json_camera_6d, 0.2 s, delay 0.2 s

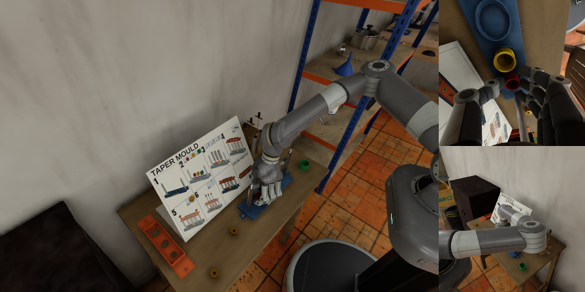R 160 190 915, -10 82 57, 47 54 -70, 27, tips 0 -26 176, 30 22 177, 0 25 178, -30 21 177. Base. Camera 822, -1 -72 -69
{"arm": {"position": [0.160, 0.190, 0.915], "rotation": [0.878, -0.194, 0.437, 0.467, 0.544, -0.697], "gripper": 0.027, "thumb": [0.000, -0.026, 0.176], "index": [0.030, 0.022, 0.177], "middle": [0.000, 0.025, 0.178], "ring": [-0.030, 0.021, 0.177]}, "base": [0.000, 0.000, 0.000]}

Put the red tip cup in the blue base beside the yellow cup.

{"arm": {"position": [0.160, 0.191, 0.916], "rotation": [0.878, -0.194, 0.437, 0.467, 0.543, -0.698], "gripper": 0.012, "thumb": [0.000, -0.023, 0.175], "index": [0.030, 0.021, 0.177], "middle": [0.000, 0.021, 0.177], "ring": [-0.030, 0.022, 0.177]}, "base": [0.000, 0.000, 0.000]}
